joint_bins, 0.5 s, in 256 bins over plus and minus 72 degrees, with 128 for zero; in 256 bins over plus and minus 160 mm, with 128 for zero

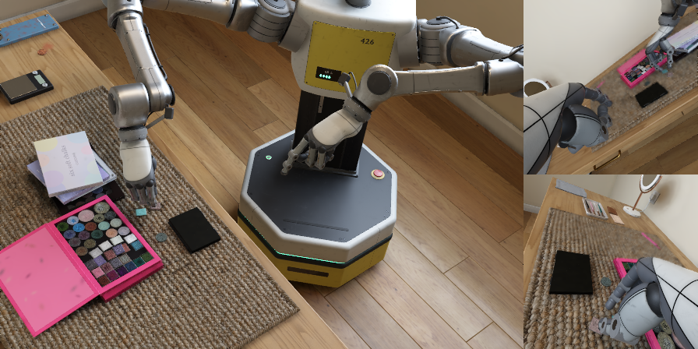R joints 97 93 -103 111 97 -37 28, 636 -413 44, -5 18 -98, 98 21 -1, 6, tips 16 34 134, 17 66 135, 7 48 80, -11 43 71. L joints 111 52 -86 119 72 -48 63, 595 -61 184, 12 -12 -99, -71 68 -17, 0, tips 27 -85 102, 31 -119 131, 6 -44 71, -10 -41 63. Torso joints 446. Camera 1711 -99 1319, -68 -4 -73, -14 99 8

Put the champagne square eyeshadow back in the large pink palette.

125 128 128 128 131 130 121 15 128 128 128 128 128 128 128 128 128 128 128 128 128 128 128 128 128 128 128 0 128 128 128 128 128 128 128 128 128 128 128 128 128
